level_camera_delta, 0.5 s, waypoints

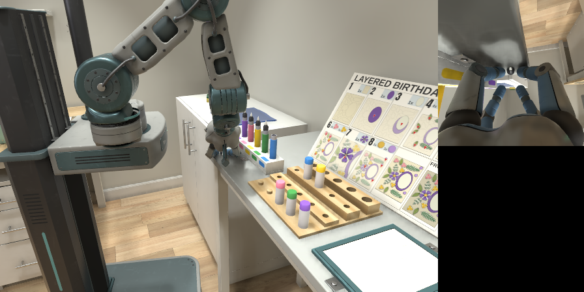R 2 373 907, -4 66 75, -73 -53 43, 39, tips 0 -29 158, 30 0 158, 0 29 158, -29 0 158. Base. Camera 406, -1 38 92, 100 3 0

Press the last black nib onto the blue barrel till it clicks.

R500507500500499500483t500508499i492500499m500491499r509500499 B500500500
